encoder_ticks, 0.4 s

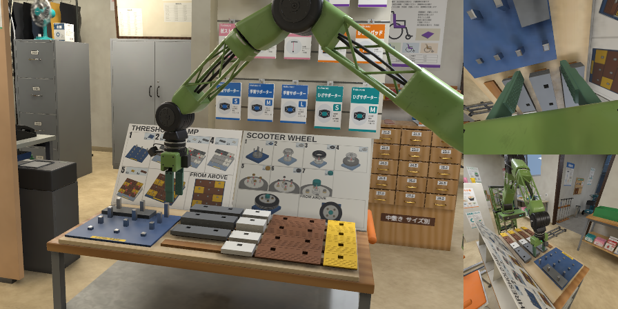R joints 10 51 84 0 45 -11, 973 -164 92, 1 0 -100, 1 -100 0, 70. Torso joints 586. Base. Camera 491 1097 478, 23 -95 -19, -97 -24 3
2164,2629,2998,2049,2562,1921,70,586,0,0,2048

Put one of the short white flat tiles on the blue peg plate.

2175,2563,3169,2049,2461,1911,70,586,0,0,2048
